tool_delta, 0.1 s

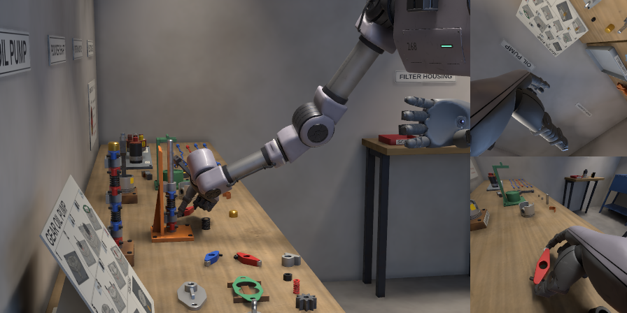R -137 474 1924, -48 84 26, 53 5 84, 49, tips 13 3 125, 25 91 126, 5 44 65, -12 41 57, -27 39 53. L 317 131 996, -19 -12 -97, 98 -6 -18, 96, tips 15 12 123, 26 -105 124, 5 -106 125, -16 -106 122, -40 -102 103. Base. Camera 504, 0 16 99, 100 0 0

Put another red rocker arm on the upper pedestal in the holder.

R522494461501499498486t504517500i499484500m500500498r500500500l500501498 L500500500
